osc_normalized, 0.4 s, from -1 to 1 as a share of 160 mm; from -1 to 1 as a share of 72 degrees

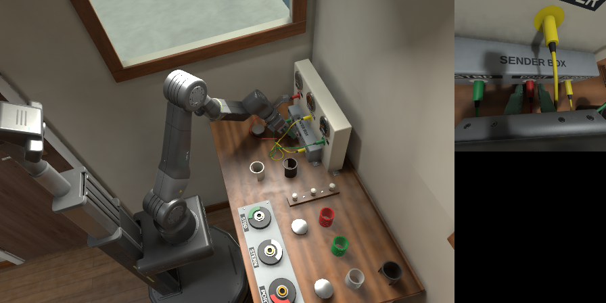R 618 193 916, 56 -30 -77, -4 -94 34, 26. Camera 296 -598 1940, 3 62 -79, 96 -25 -16

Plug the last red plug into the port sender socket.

[-0.048, 0.026, 0.078, 0.000, 0.000, 0.000, 0.52]
